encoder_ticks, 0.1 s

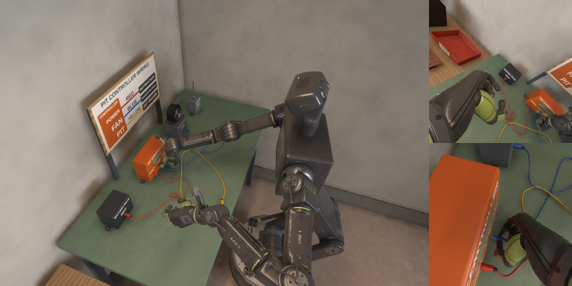R joints 62 -4 -48 41 20 -88 153, 662 -65 847, 50 32 -81, -27 -82 -50, 2, tips 17 34 107, 19 56 108, 7 45 62, -10 43 56, -22 41 50. L joints 45 89 -45 129 57 -40 124, 477 281 1081, 46 -75 -48, -74 -62 26, 12, tips 17 -28 106, 17 -66 108, 6 -44 74, -10 -40 66, -22 -39 59. Torso joints 435. Base. Camera 235 816 1963, 12 -70 -70, -98 -18 1
2750,2004,1503,2511,2276,1045,3786,2,17,34,107,19,56,108,7,45,62,-10,43,56,-22,41,50,2563,3064,1530,3520,2693,1594,3459,12,17,-28,106,17,-66,108,6,-44,74,-10,-40,66,-22,-39,59,435,0,0,2048

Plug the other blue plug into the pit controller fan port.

2774,1997,1476,2467,2308,1070,3784,0,18,43,102,21,47,103,7,45,62,-10,43,56,-21,41,50,2564,3063,1532,3519,2696,1592,3456,12,17,-27,107,17,-66,108,6,-43,74,-10,-40,66,-21,-39,59,433,0,0,2048
